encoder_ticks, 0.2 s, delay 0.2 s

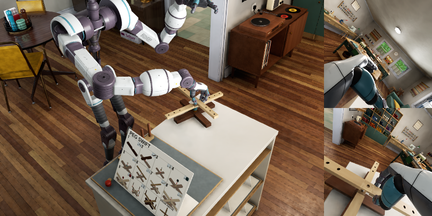R joints 88 17 -91 79 86 -46 -12, 724 175 137, 1 -1 -100, 31 95 0, 25, tips 21 35 153, 33 80 155, 9 81 154. L joints 17 38 47 131 68 -71 79, 518 488 561, 68 -72 -12, -73 -68 -2, 119, tips 21 14 152, 30 -130 154, 6 -130 154. Torso joints 552. Base. Camera 1613 -1043 1329, -54 55 -64, 74 67 -6
3050,2236,1007,2943,3021,1521,1909,25,21,35,153,33,80,155,9,81,154,2241,2485,2585,3539,2826,1242,2946,119,21,14,152,30,-130,154,6,-130,154,552,0,0,2048

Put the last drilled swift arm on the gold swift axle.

3038,2234,1017,2930,3044,1517,1895,11,24,69,140,31,61,148,8,64,147,2241,2484,2585,3540,2827,1242,2946,119,21,13,152,30,-130,154,6,-130,154,552,0,0,2048
